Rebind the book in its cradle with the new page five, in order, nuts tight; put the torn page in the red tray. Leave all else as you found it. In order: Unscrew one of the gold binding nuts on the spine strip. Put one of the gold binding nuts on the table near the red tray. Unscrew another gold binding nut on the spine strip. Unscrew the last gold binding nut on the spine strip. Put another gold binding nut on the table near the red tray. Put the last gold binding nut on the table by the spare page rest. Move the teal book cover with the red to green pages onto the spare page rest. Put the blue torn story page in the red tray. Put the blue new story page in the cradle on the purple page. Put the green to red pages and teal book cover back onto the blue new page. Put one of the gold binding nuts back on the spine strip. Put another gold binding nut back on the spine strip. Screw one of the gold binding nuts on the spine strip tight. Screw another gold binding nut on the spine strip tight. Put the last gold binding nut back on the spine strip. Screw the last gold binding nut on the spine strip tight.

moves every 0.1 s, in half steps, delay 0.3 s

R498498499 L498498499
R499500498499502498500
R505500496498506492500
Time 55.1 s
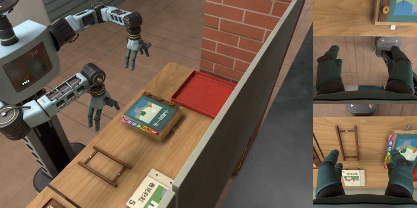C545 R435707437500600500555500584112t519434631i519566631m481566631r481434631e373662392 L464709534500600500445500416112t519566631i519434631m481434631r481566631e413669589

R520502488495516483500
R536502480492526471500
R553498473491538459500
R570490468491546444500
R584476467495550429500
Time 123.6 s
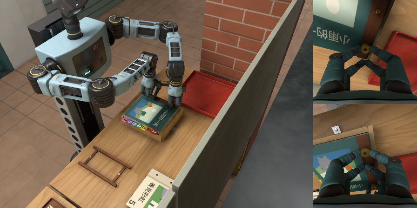C545 R481740501500600499571500570015t519485630i519516631m481506627r481494628e437676439 L512740484500600500528500596016t519517630i519485631m481495628r481507628e505685560

R481496491500606500500t500491500i500509500m500513502r500487502 L486496485500606500500t500509500i500491500m500486502r500513502
R478498494500628500500t500491500i500506500m500514503r500486503 L483498484500628500500t500505500i500493500m500485502r500513502
R476498496500636500500t500496500m500512503 L480500487500636500500m500487502r500511502
R476500502500638500500r500493501 L477498492499638498500r500507501
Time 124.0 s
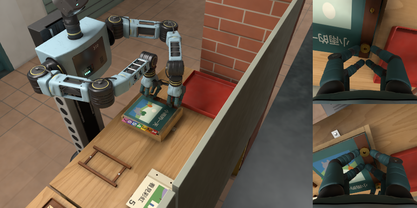C545 R480739500500600500584500554022t519481631i519519631m481509627r481491628e437675438 L511739483500600500547500588022t519520631i519482631m481492628r481510628e505683560

R475500507500638500500m500504501r500496501 L474498497499638498500r500504501
R478500512500638500500 L476498502499638498500
R481498515500638500500 L477498506500638500500
R486498518500638500500r500499500 L480498510500638500500m500499500
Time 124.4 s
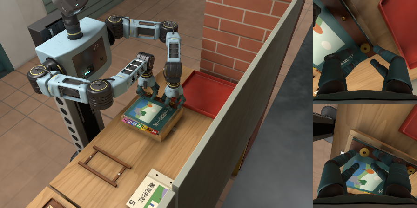C545 R477739500500600500597500474035t519474631i519525631m481523630r481478630e436675436 L508739481500600500597500525034t519525631i519475631m481477630r481523630e505683557

R491498519500638500500m500501500 L481498513500638500500
R495500520500638500500 L484500517500638500500
R499500521500640500500 L489500520500638500500
R503498520500640500500 L493498521500638500500e501490518
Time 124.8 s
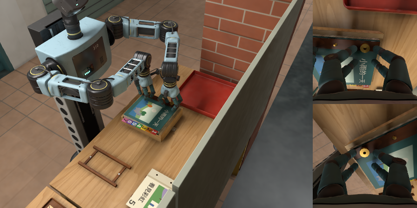C545 R473739503500600500532500405035t519474631i519525631m481524631r481475631e436675437 L504739482500600500574500433034t519525631i519475631m481476631r481524631e505682559

R507498519500638500500 L498498521500638500500e501488518
R512498515500638500500 L501498520500638500500
R516500512499638498500 L507500519500638500500
R517500508499638498500 L513498517498638501500
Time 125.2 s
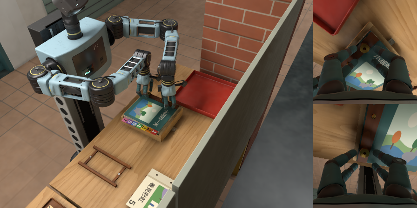C545 R474739506499600500457500410035t519474631i519525631m481525631r481475631e437675440 L502739485500600500506500400034t519525631i519475631m481475631r481524631e505682561

R518498504500638500500 L514498513498638501500
R518498497500638500500 L517498510499638498500
R519498493500638500500 L518498505499638498500
R516500489500638500500t499503499i500495499m500495499r500505499e500506500 L518500499499638498500t500497500i500506499m500505499r500495499
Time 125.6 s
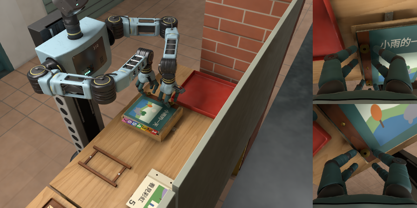C545 R477739509500600500403500475035t519474631i519525631m481525631r481475631e438675443 L504739489500600500427500431034t519525631i519475631m481475631r481524631e505681565

R515500486500638500500t499503500i500498500m500498500r500502500e499508498 L519500495500638500500t500498500i500502500m500502500r500499500e501494496
R510502483500638500500t500503499i500495499m500495499r500506499 L518502489500638500500t500497500i500506499m500505499r500494499e501492489
R507502479499638498500t500503501i500497501m500497501r500503501 L515502486500638500500t500497501i500503501m500503501r500497501
R500502477499638498500t500510501i500490501m500490501r500510501 L510502483499638498500t500491501i500507501m500508501r500493501
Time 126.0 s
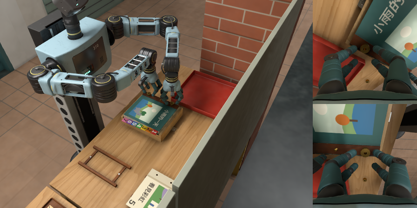C545 R480739508500600500419500559033t519475631i519525631m481524631r481476631e439675444 L508739490500600500401500512033t519525631i519476631m481476631r481524631e505680566

R498500478500630500500t500506501i500496501m500496501r500501501 L508500483499630498500t500497499i500505499m500504499r500496499
R496500485500588500500t500504499i500494498m500493498r500507498 L503498487499590498500t500496500i500504500m500503500r500496500
R498500492500544500500t500505497i500489495m500490495r500511495 L500498494500544500500t500499500m500504500r500495500
Rt500508496i500484493m500486494r500516493 Lt500501500i500499500r500497501
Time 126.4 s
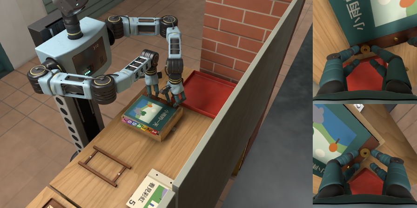C545 R482740505500600500493500600022t519480631i519519631m481519631r481481631e438675442 L511740488500600500445500584022t519520631i519481631m481481631r481519631e505679564

R498498499500502500500r500512495 Lm500504501r500497501
Rt500509497i500484494m500492497r500508497 Lt500495498i500507497m500504498r500496498
Lt500490497i500514495m500509496r500490495
Lt500488496i500518493m500512493r500487493
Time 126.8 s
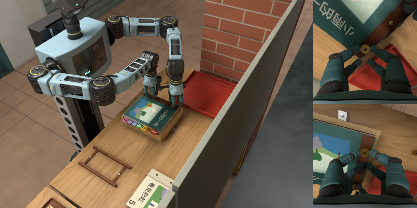C545 R482740503500600500533500594016t518484630i519517630m481508628r481492628e438675441 L512740486500600500482500598019t519518631i519483631m481486631r481514631e505679562

R497498503500472500500 L495498504500474500500m500510495
R499498511500426500500 L492498510500426500500r500493497
R496498518500384500500 L488498516500384500500
R493498521500366500500 L484498517500364500500
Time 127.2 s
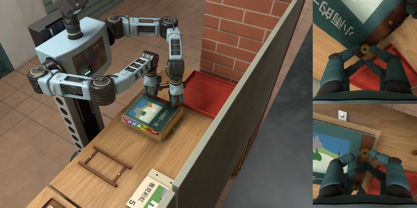C545 R482740503500600500532500595016t518484630i519516630m481506627r481494627e438675441 L512740486500600500482500598016t519516630i519484631m481493628r481506628e505679562

R489498520500360500500 L479498514500360500500e499498513
R484498519500358500500 L475498509502360499500
R481498513500358500500 L474498505502360501500
R478498510500358500500 L475498499501358502500
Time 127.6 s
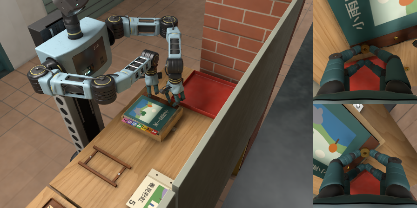C545 R482740506500600500463500593015t519485630i519516630m481506627r481494627e439675444 L510740489500600500422500563015t519516630i519485630m481494627r481506628e505680565

R476498504500358500500 L476498494500358500500
R475498501500358500500 L477498490500358500500
R476498496500360500500 L479498485500358500500
R477498492500360500500 L483498482500358500500
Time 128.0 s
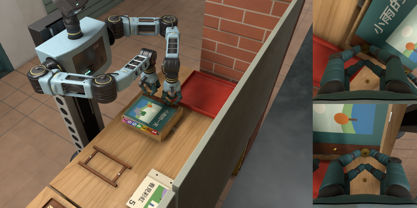C545 R479740509500600500404500529015t519485630i519516630m481506627r481494627e439675444 L506740490500600500402500478015t519516630i519485631m481494627r481506628e505680566

R480498487500360500500 L487498481500360500500e501498481
R483498482500358500500 L492498477500360500500
R486498479500358500500 L498498478500358500500
R492498477500358500500 L502498477500358500500
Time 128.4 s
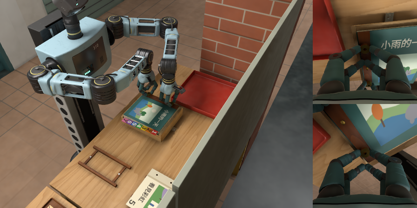C545 R475740508500600500412500453015t519485630i519516630m481506627r481494627e438675442 L503740488500600500446500416015t519516630i519485631m481494627r481506628e505682564

R498498476500358500500 L507498479500358500500
R502498477500358500500 L512498482500360500500
R507498479500360500500 L515498486500360500500
R511498480500360500500 L518498489500358500500
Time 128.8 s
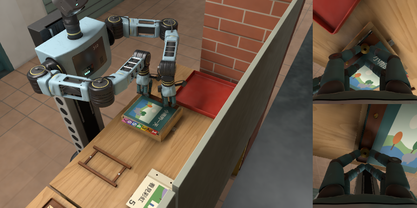C545 R473740505500600500482500402015t519485630i519516630m481506627r481494627e437675438 L503740484500600500532500405015t519516630i519485631m481494627r481506628e505682560

R514498484500360500500 L519498495500358500500
R518498489500358500500 L520498499500358500500
R521498492500358500500 L520498505500360500500
R520498499500358500500 L519498509500360500500e501500502
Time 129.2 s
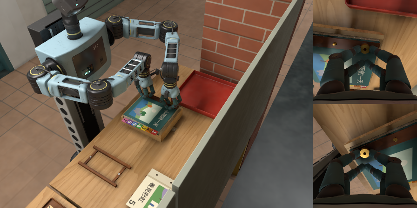C545 R474740501500600500573500432015t519484630i519515630m481506627r481494627e436675436 L506740481500600500597500477015t519516630i519485631m481494627r481506628e505684557

R519498503500360500500 L516498514500360500500e501498510
R519498509500358500500 L513498517500358500500
R515498508500386500500 L509498516500384500500
R508498506499432498500 L503498510500432500500
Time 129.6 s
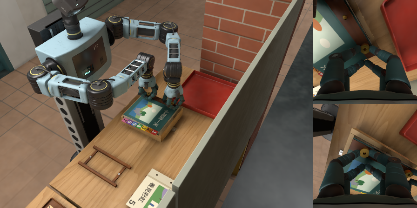C545 R478740499500600500600500504015t519484630i519515630m481506627r481494627e436675436 L509740481500600500586500552015t519516630i519485631m481494627r481506628e505684558

hold
hold
hold
R498498499500502500500t500507497i500489496m500495498r500505498 Lt500492498i500513495m500505498r500495498
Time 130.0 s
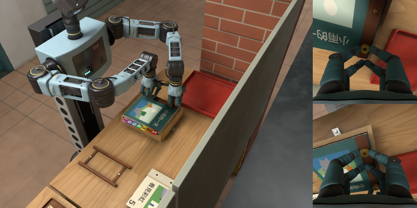C545 R481740501500600500573501568015t519484630i519515630m481506627r481494627e437676439 L512740484500600499530500595015t519516630i519484631m481494627r481506628e505684560

R497496497500504500500t500503499i500496499m500498499r500502499 L498496499500504500500t500497499i500504498m500502499r500498499
R496494495500514500500t500499500i500501500m500501500r500499500 L497496497500514500500t500501500i500499500m500499500r500501500
R495494495500532500500t500497500i500503500m500503500r500497500 L496494493500532500500t500503500i500497500m500497500r500503500
R488496493502570499500t500495500i500505499m500505500r500495500 L491494488502570499500t500505500i500496500m500495500r500505500
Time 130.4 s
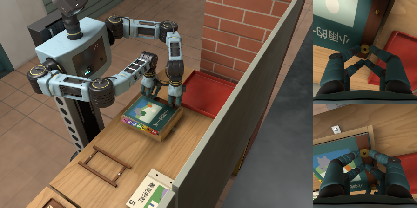C545 R481740501500600499571500570015t519484630i519515630m481507628r481494627e437676439 L512740484500600499528500596016t519516631i519484631m481493628r481506628e505685560

R481498493502604499500t500491500i500509500m500513502r500487502 L488496485500606500500t500509500i500491500m500487502r500514502
R476498494500628500500t500493501i500506501m500514503r500486503 L481498484500628500500t500507500i500494500m500487503r500514503
R474498497500636500500t500497501i500504501m500511503r500488503 L480498487500636500500t500503500i500496500m500489502r500512502
R476498502500638500500m500507501 L477498492499638498500m500493501r500507501
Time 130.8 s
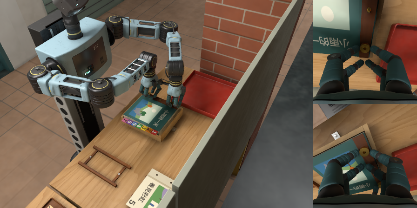C545 R480739500500600500588500547024t519479631i519520630m481510628r481490628e437675438 L511739483500600500554500584024t519520631i519480631m481489628r481510628e505684559

R477498506500638500500t500501500m500504501r500496501 L476498496499638498500m500496501r500504501
R478498512500638500500 L475500501500638500500r500503501
R481500515500638500500r500498500 L475500507500638500500e502488506
R486500518500638500500 L478498510500638500500m500499500
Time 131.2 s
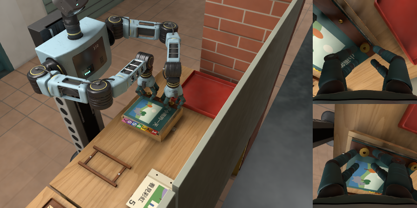C545 R476739500500600500593500464034t519474632i519525631m481523631r481477631e436675436 L508739480500600500599500514034t519525631i519475631m481477630r481523630e505684557

R489500520500638500500 L481498515500638500500
R493498521500638500500 L484498517500638500500
R499498521500640500500 L489498520500638500500
R503498520500640500500 L493498521500638500500
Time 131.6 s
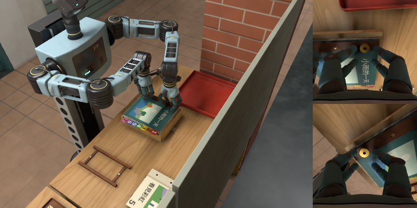C545 R473739503500600500522500402034t519475631i519525631m481525631r481475631e436674437 L504739482500600500566500425034t519525631i519475631m481475631r481525631e505682558

R509500518500638500500 L498500521500638500500
R512500515499638498500 L501500520500638500500
R514500513499638498500 L507498519498638501500
R517498508499638498500 L511498518498638501500
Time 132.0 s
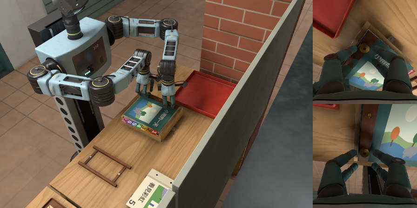C545 R474739506499600500447500415034t519475631i519525631m481525631r481475631e437674439 L503739485500600500496500400034t519525631i519475631m481475631r481525631e505681561

R518498504500638500500 L514498513500638500500
R520498497500638500500 L517498510499638498500e500492508
R519500493500638500500t500501500i500498500m500499500r500501500e501508504 L520498505499638498500r500499500e501490502
R516500489499638498500t500505499i500493499m500493499r500506499 L520500499499638498500t500497500i500506499m500505499r500494499e501490496
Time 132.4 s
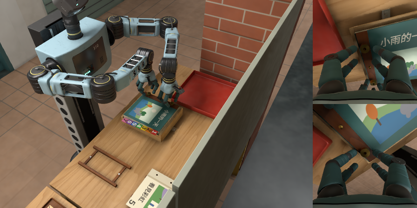C545 R478739509500600500400500497034t519475631i519525631m481525631r481475631e438674444 L505739489499600500414500448034t519525631i519475631m481475631r481525631e505681565

R513500486499638498500t500501500i500499500m500499500r500501500 L519500495500638500500t500498500i500502500m500502500r500498500
R510500483499638498500t500501500r500501500 L516500491500638500500t500497500i500506499m500506499r500494499
R507502479500638500500t500505500i500495500m500496500r500505500 L515500488500638500500t500496500i500503500m500503500r500496500
R502502479502638499500t500511500i500495500m500490500r500510500 L510502483499638498500t500496500r500498500
